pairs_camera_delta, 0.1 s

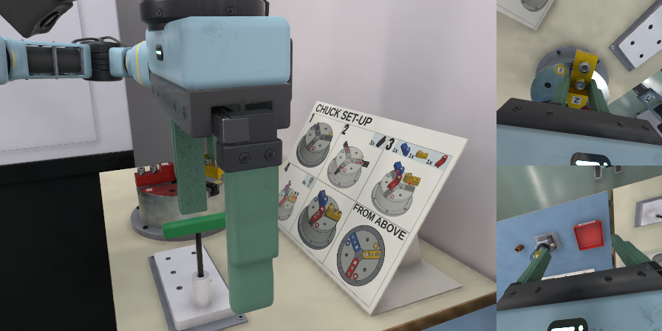R -20 40 242, 2 95 31, -36 -28 89, 110. L -94 -5 862, 3 95 30, -62 26 -74, 32. Base. Camera 413, -2 -95 -31

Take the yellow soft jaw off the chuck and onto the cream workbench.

R: position x=+1 y=+0 z=+0 | L: position x=+34 y=+10 z=-35 rotation rx=+0.1 ry=+0.0 rz=-0.1 grip=-30 | base forward=+0 left=+0 turn_left=+0.0
